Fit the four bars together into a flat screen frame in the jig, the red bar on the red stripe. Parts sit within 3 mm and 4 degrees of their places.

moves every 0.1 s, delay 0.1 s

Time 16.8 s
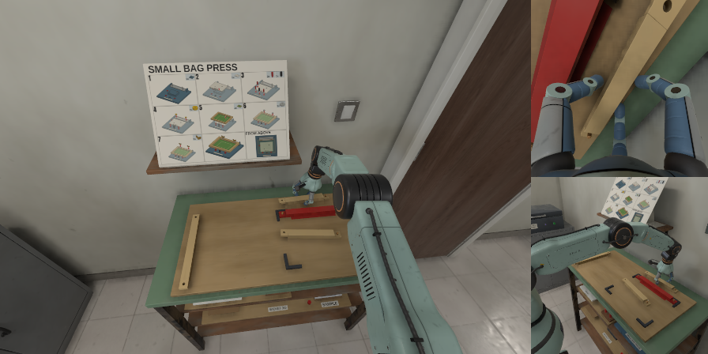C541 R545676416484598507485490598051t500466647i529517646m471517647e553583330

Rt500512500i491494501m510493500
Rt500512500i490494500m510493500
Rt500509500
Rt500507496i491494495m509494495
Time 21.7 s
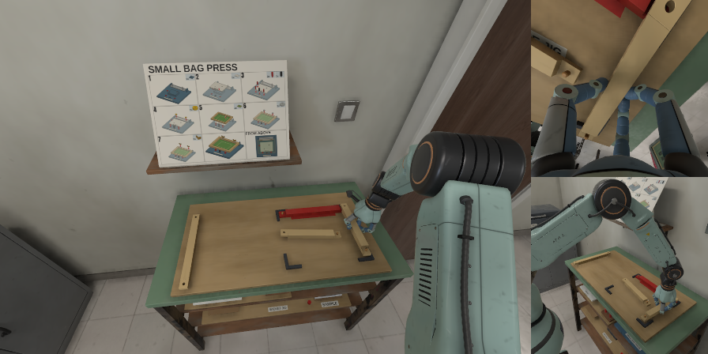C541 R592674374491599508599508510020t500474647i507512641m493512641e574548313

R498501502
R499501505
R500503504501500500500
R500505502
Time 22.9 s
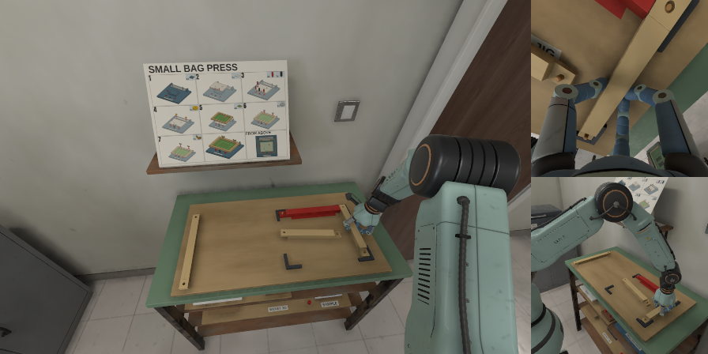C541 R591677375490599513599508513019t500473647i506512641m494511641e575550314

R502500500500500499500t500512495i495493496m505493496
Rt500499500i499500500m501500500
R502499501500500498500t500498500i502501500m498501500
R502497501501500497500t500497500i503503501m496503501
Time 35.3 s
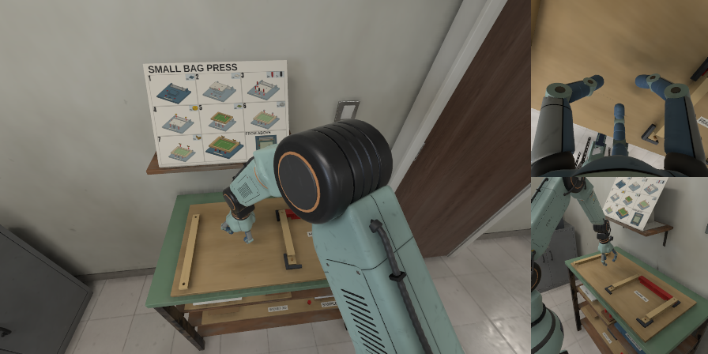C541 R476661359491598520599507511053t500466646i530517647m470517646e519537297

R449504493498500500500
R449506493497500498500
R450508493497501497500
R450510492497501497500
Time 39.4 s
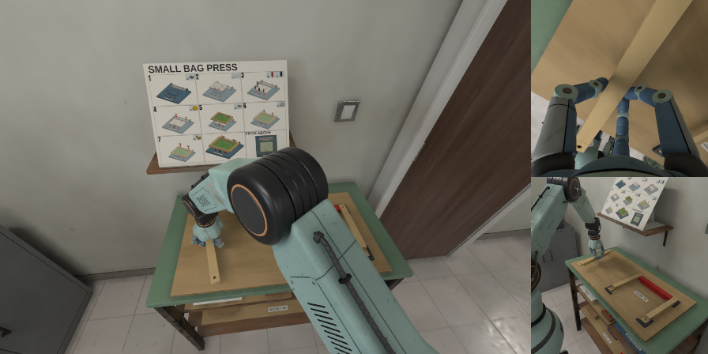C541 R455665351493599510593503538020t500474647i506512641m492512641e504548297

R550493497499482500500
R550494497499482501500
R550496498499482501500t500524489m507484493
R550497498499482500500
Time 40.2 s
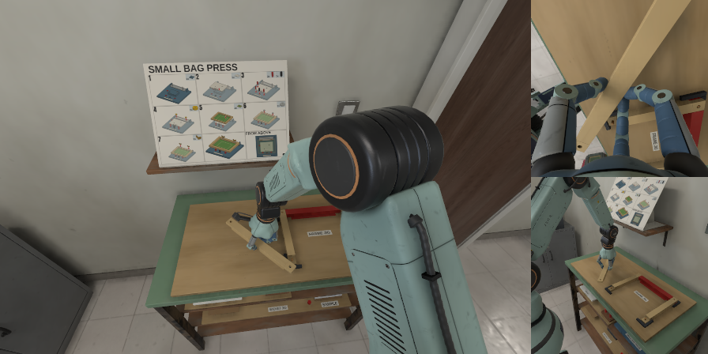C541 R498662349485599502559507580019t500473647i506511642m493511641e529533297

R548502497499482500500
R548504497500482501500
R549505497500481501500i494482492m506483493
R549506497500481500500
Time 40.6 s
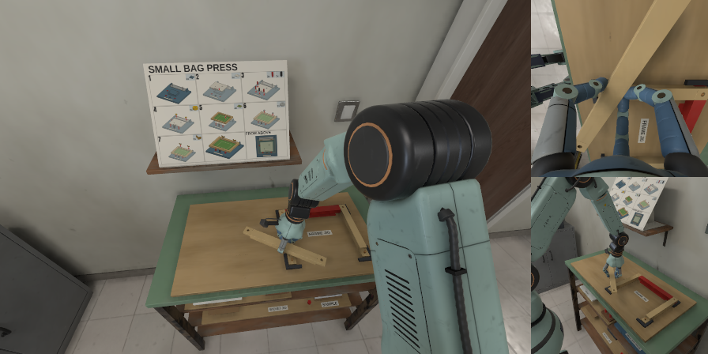C541 R519663348483599497536508593019t500473647i506511642m493511642e540531298

R549507497500482500500
R549508497500482501500
R547508497500482501500
R546509497500482500500
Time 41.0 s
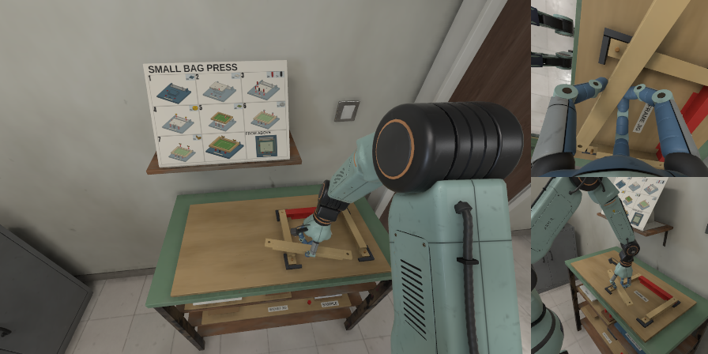C541 R541666346482598493509509599019t500473647i506511642m493511642e549532301

R539510497500485500500
R530511498500489500500i495482492m504483493
R519508499500493500500
R509505499500496500500
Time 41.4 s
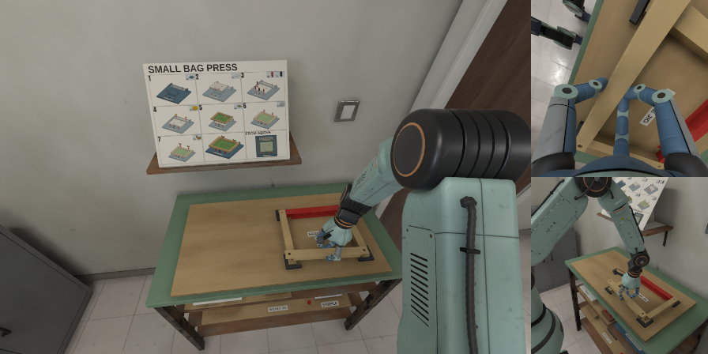C541 R556671345483598490489509599019t500473647i506511642m493511642e558535304

hold
R501501500
R500500500
hold
R500500500
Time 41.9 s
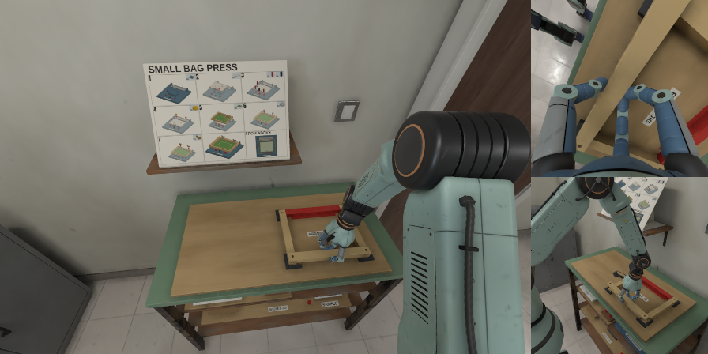C541 R558672345483598489487508599019t500473647i506511642m493511642e559537305

R500503501t500525488i496481493m503483494
R500505501501500501500
R500504502
R500502503500498500500
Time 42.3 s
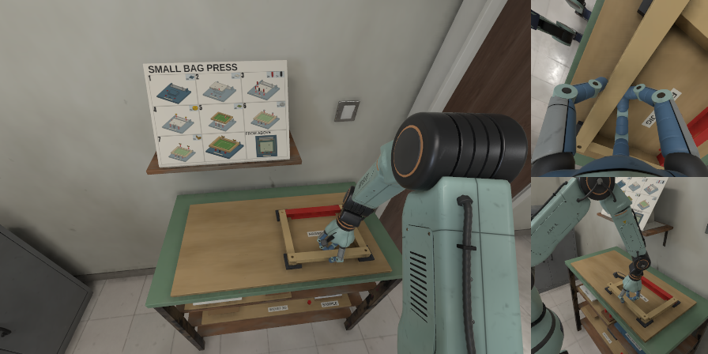C541 R558673345482598490487508599019t500473647i506511642m493510642e559537306

R503501502
R506501501
R505503500
R502505499501501498500
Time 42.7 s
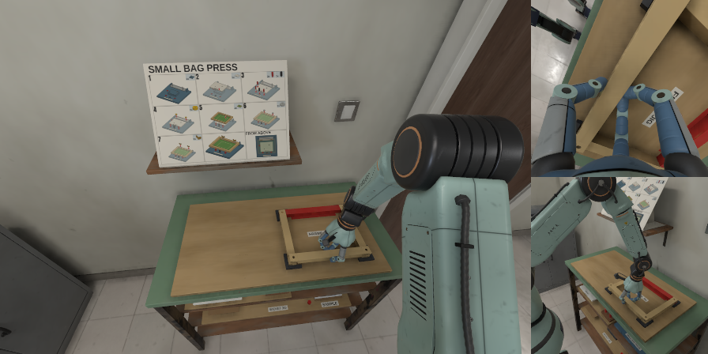C541 R559674346483598489485508599019t500472647i507510642m493510642e560538307

R502505499i497481493m502483494
R501503500500501498500
R500503502500501498500
R499502504500502499500t500525489i488487490m510488491
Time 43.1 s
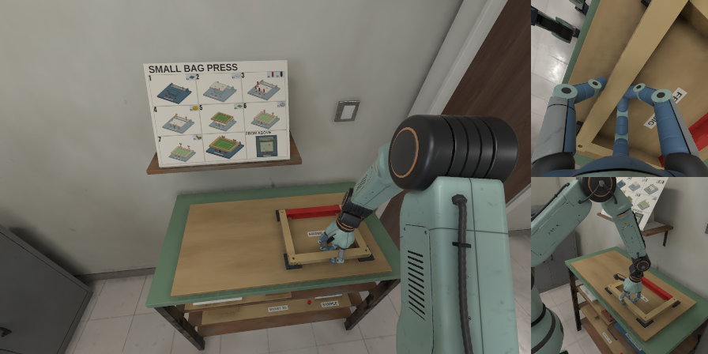C541 R559675346485598490487508599019t500472647i507510642m493510642e560539307

R497501504
R496501501
R497502500501500499500
R498503500501500498500
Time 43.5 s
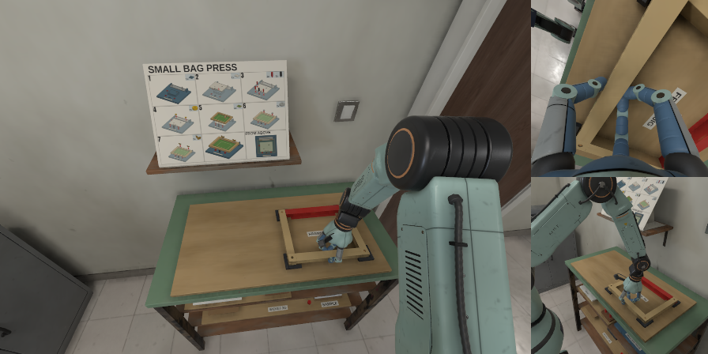C541 R558676347486599491488508599019t500472647i506510642m493510641e559539308

R500504500
R501504499500499499500
R501503499
R501502500500500500500
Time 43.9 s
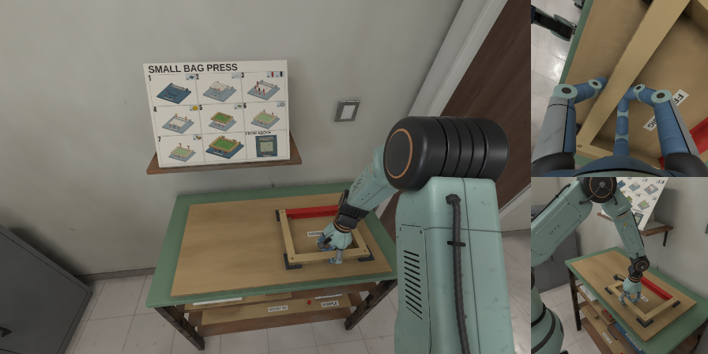C541 R558677346488599491487508599019t500473647i506511642m493511641e558540308

hold
hold
Rt500513496i495493496m505493497
R500501500501500500500t500499500i499500500m500500501
R500500500502500501500t500498500i502501500m498501500
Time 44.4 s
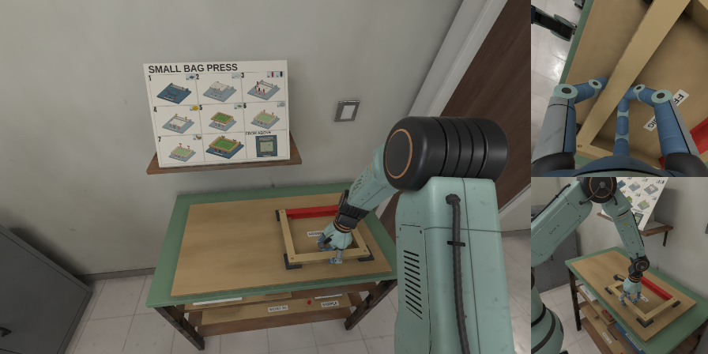C541 R558677347488599491488508599019t500472647i506511642m493511641e558540308

R500499500503500501500t500496500i503502500m496502500
R501498499t500492500i514506502m487505502
R501498499502501500500t500491500i520507504m482506504
R500497499t500497500i518504504m484504504
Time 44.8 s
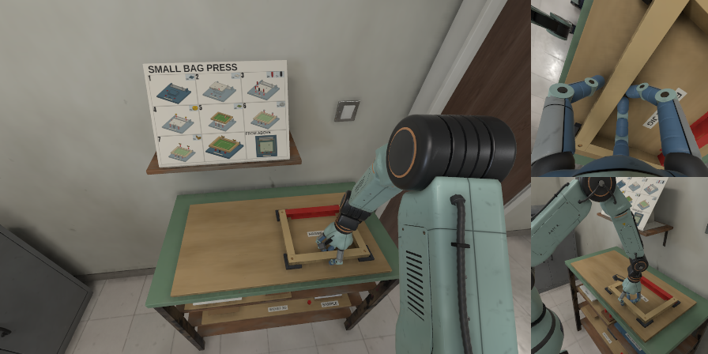C541 R558676346487599494488504599034t500465647i513515643m486514643e559539307

R500495499502500500500t500502500m489502503
R500487498502500500500i505500501
R500478497503500499500t500496500i508503501m492503501
R499472496505500498500t500491499i511505500m490505500
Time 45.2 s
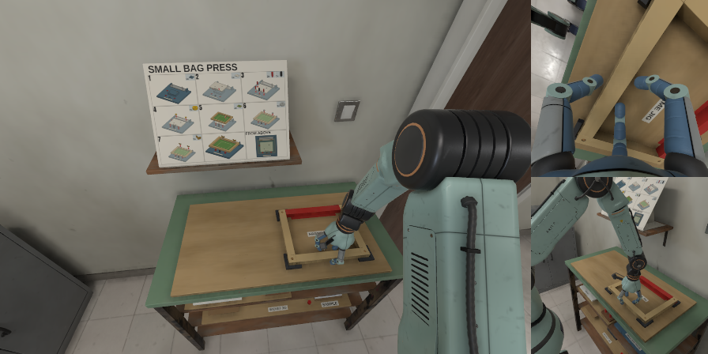C541 R558672346487599497488501599051t500465647i528517646m472517646e559536304

R499470494506500497500m491505500
R499469494507500497500m494503500
R499469493507501496500i502501500
R499471493507501496500
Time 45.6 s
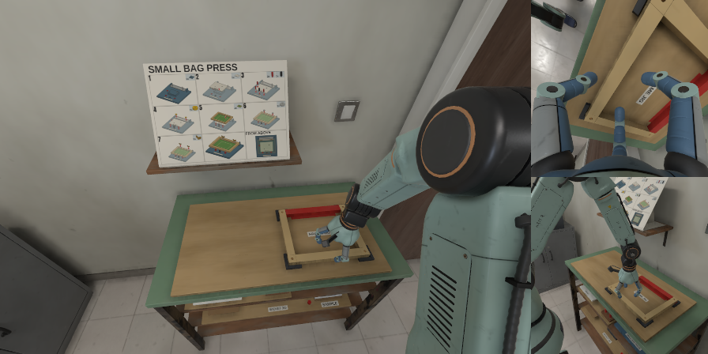C541 R558659344491599507488492599071t500456646i538522646m463522647e556525293

R499474494508500497500
R499479494508500497500
R499484493507501496500
R499491494507501496500
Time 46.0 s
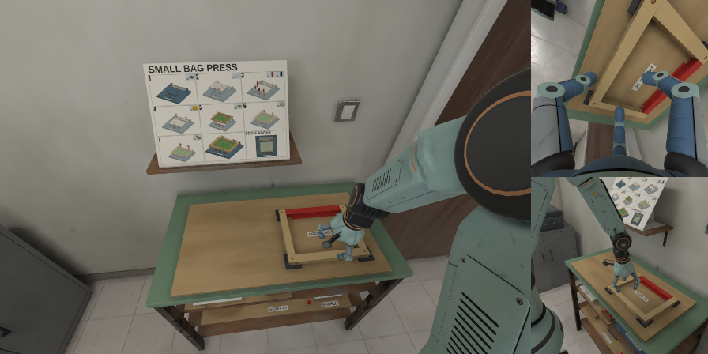C541 R558648341497598519488481597072t500456646i538522646m462522647e554517279

R499498494507500497500
R499502496505500498500
R500502497504500498500
R500502498
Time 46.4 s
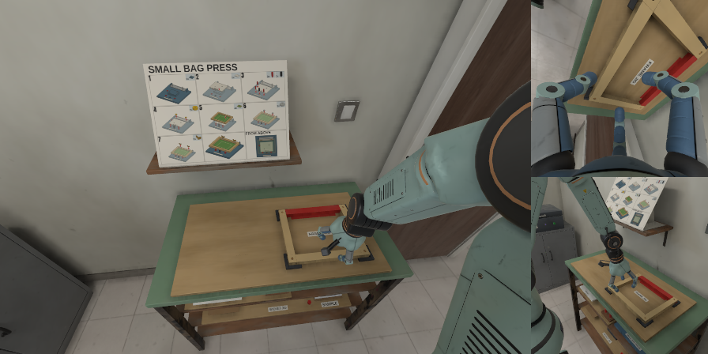C541 R558647339501596528488473595072t500456646i538522646m462522647e553515273

hold
hold
hold
hold
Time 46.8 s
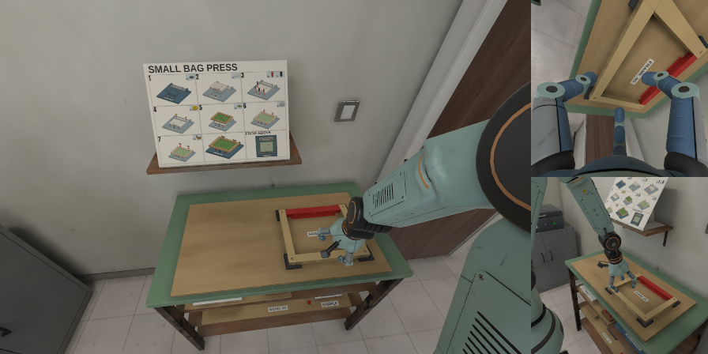C541 R558648339502596529488471595072t500456646i538522646m462522647e552515273

hold
hold
hold
hold
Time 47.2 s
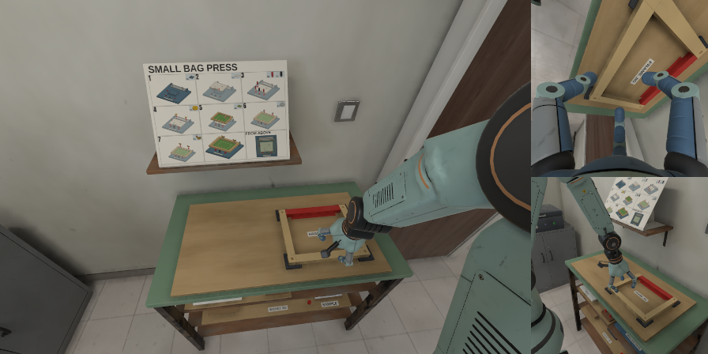C541 R558648339502596529488471595072t500456646i538522646m462522647e552515273

done
